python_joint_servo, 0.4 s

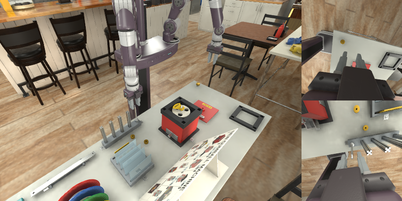R joints 38 13 48 111 1 8 -38, 267 -351 170, 0 0 -100, -2 -100 0, 34. L joints 23 17 28 113 0 22 70, 354 312 235, 0 0 -100, 100 5 0, 30. Torso joints 778. Base. Camera 835 -742 772, -57 52 -64, 69 73 -2
right.servo_j([0.668, 0.224, 0.846, 1.933, 0.011, 0.141, -0.658])
right.gripper.move(0.034)
left.servo_j([0.398, 0.295, 0.491, 1.969, -0.001, 0.383, 1.218])
left.gripper.move(0.030)
torso.move(0.778)
base.move(0.000, 0.000, 0.000)

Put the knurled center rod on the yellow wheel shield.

right.servo_j([0.670, 0.324, 0.906, 1.857, 0.052, 0.051, -0.698])
left.servo_j([0.398, 0.295, 0.491, 1.968, -0.002, 0.383, 1.219])
